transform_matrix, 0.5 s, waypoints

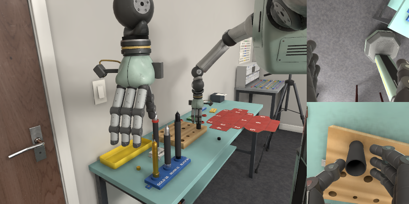R 386 -462 61, -1 1 -100, 3 100 1, 40, tips 0 -30 145, 23 28 146, 0 28 147, -23 28 146. L 407 419 367, 0 0 -100, 0 -100 0, 126, tips 0 76 145, 23 -74 147, 0 -74 147, -23 -74 147. Base. Camera 241 795 524, 32 -91 -26, -95 -32 -4
right matrix: -1.000 0.030 -0.006 0.386 0.030 1.000 0.006 -0.462 0.006 0.006 -1.000 0.061; gripper: 0.040; thumb: 0.000 -0.030 0.145; index: 0.023 0.028 0.146; middle: 0.000 0.028 0.147; ring: -0.023 0.028 0.146
left matrix: 1.000 0.001 0.004 0.407 0.000 -1.000 0.003 0.419 0.004 -0.003 -1.000 0.367; gripper: 0.126; thumb: 0.000 0.076 0.145; index: 0.023 -0.074 0.147; middle: 0.000 -0.074 0.147; ring: -0.023 -0.074 0.147
base: 0.000 0.000 0.000

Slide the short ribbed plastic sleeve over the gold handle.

right matrix: -0.999 0.038 -0.006 0.385 0.038 0.999 0.006 -0.463 0.006 0.006 -1.000 0.061; gripper: 0.027; thumb: 0.000 -0.024 0.145; index: 0.023 0.022 0.147; middle: 0.000 0.021 0.147; ring: -0.023 0.022 0.147
left matrix: 1.000 0.000 0.004 0.407 0.000 -1.000 0.003 0.418 0.004 -0.003 -1.000 0.368
